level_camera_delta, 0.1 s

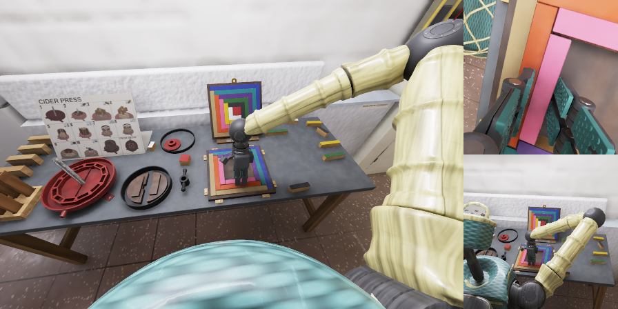R 37 592 409, 2 98 -20, -12 20 97, 26. Base. Camera 1346, 0 73 68, 100 0 0

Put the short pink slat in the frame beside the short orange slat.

R500500500 B500500500
